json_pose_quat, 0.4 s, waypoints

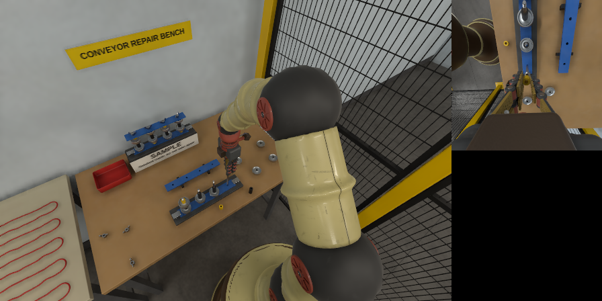R 524 2 171, -1 -1 -100, 96 27 -1, 15. Base. Camera 49 170 937, 59 -19 -78, -30 -95 0
{"arm": {"position": [0.524, 0.002, 0.171], "rotation": [0.001, -0.606, -0.796, 0.004], "gripper": 0.015}, "base": [0.000, 0.000, 0.000]}

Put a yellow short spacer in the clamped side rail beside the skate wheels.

{"arm": {"position": [0.523, 0.009, 0.164], "rotation": [0.004, -0.606, -0.795, 0.000], "gripper": 0.009}}
